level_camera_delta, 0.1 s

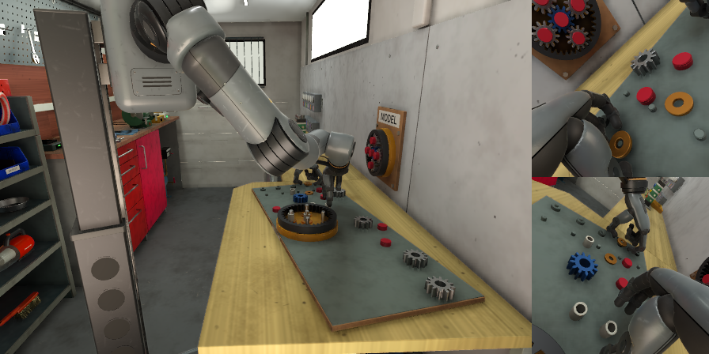R 201 373 969, -1 100 0, 11 1 99, 53, tips 17 12 124, 27 82 125, 6 82 125, -13 40 66. L 167 411 1219, 0 100 0, -99 0 10, 27, tips 17 -16 107, 27 -76 109, 6 -44 75, -13 -40 66. Base. Camera 1278, 0 29 96, 100 2 0

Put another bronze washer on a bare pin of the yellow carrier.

R500500500500500500501t500500500i500500500r500500499 L500505500500500500501t500500500i500500500m500500500r500500500
